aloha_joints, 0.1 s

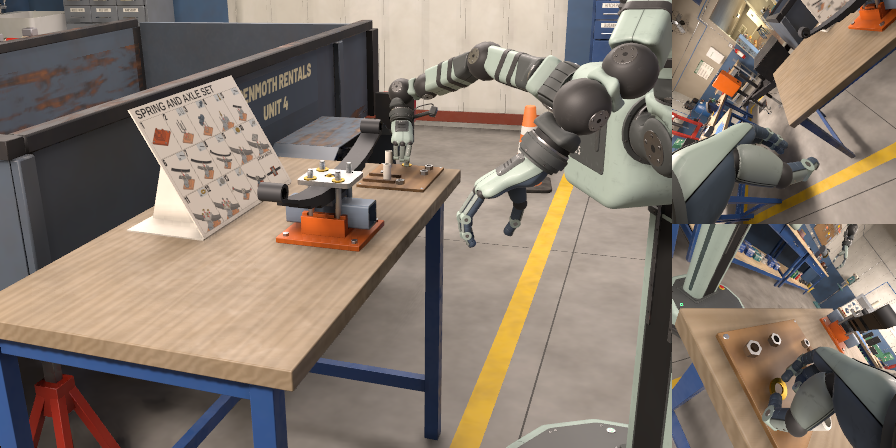R joints 128 73 -14 43 -28 -90 -113, 318 -620 814, 0 2 -100, 25 97 2, 10, tips 15 22 91, 15 54 92, 5 37 57, -8 34 51. L joints 168 10 -44 116 -36 -22 -37, 433 379 999, 0 0 -100, -97 25 0, 40, tips 37 -22 103, 17 -75 105, 6 -75 107, -11 -74 102. Torso joints 633. Base. Camera 791 1357 1388, -13 -93 -34, -99 15 -3
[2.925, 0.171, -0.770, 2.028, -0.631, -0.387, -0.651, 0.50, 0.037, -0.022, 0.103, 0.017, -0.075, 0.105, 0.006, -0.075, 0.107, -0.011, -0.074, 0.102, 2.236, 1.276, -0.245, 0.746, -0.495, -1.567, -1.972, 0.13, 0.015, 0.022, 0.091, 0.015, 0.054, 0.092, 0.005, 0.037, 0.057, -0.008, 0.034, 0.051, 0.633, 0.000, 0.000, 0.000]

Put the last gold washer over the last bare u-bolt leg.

[2.925, 0.172, -0.770, 2.028, -0.631, -0.387, -0.651, 0.50, 0.037, -0.022, 0.103, 0.016, -0.074, 0.105, 0.006, -0.074, 0.107, -0.011, -0.075, 0.103, 2.280, 1.272, -0.276, 0.745, -0.512, -1.583, -1.947, 0.00, 0.014, 0.025, 0.089, 0.015, 0.049, 0.090, 0.005, 0.037, 0.056, -0.008, 0.034, 0.049, 0.633, 0.000, 0.000, 0.000]
